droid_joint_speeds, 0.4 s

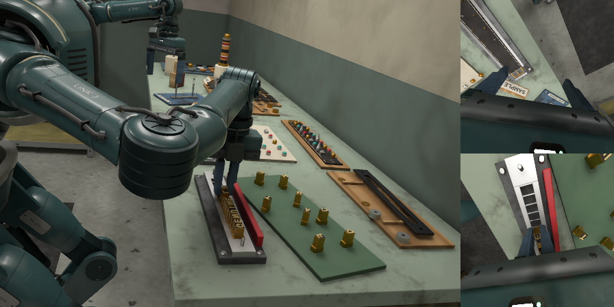R joints 76 47 -75 112 -97 98 -27, 421 -187 842, -1 0 -100, 100 1 -1, 13. L joints 94 89 -78 121 -81 104 -103, 329 399 934, -1 0 -100, -70 71 0, 110. Torso joints 289. Base. Camera 237 -886 1201, 24 90 -36, 97 -20 14

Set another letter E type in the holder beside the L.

[-0.02, 0.00, -0.01, 0.00, -0.02, -0.02, 0.00, 0.74, 0.00, 0.00, 0.00, 0.00, 0.00, 0.00, 0.00, 0.00, 0.000, 0.000, 0.000, 0.000]
